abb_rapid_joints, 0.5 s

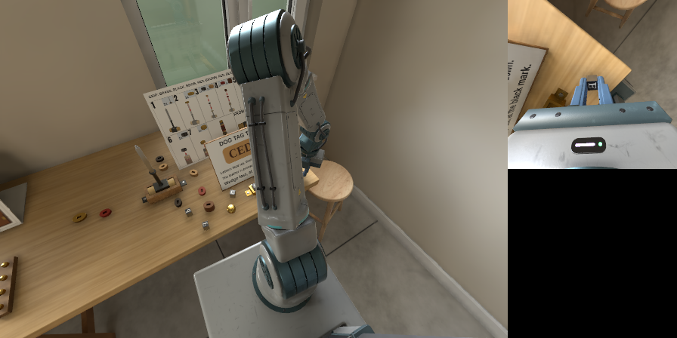R joints 3 32 -45 129 41 34 -35, 348 -251 27, 0 0 -100, -70 -72 0, 18. Torso joints 454. Camera -9 118 668, 55 -26 -79, -42 -91 0
MoveAbsJ [3.0,31.8,-44.9,129.0,41.3,34.3,-35.0], vmax, fine, tool0;
g_MoveTo 17.9;
Set_torso [453.8];

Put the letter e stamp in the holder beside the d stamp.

MoveAbsJ [-5.8,26.1,-53.0,128.8,37.3,41.4,-24.0], vmax, fine, tool0;
g_MoveTo 0.1;
Set_torso [452.8];
